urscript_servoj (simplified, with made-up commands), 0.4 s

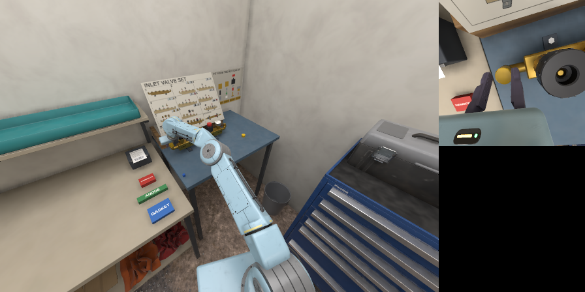R joints -8 71 50 37 142 -66 37, 810 282 906, 45 16 -88, 35 -94 0, 35. Torso joints 464. Head -13 38. Camera 24 165 1464, 76 -18 -62, -23 -97 0
servoj([-0.1368, 1.2392, 0.8773, 0.6544, 2.4807, -1.1591, 0.6402])
rq_move(133)
set_torso([0.464])
set_head([-0.2280, 0.6689])

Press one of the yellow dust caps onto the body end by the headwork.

servoj([-0.1381, 1.2228, 0.8881, 0.6365, 2.5008, -1.1962, 0.6366])
rq_move(122)
set_head([-0.2282, 0.6661])
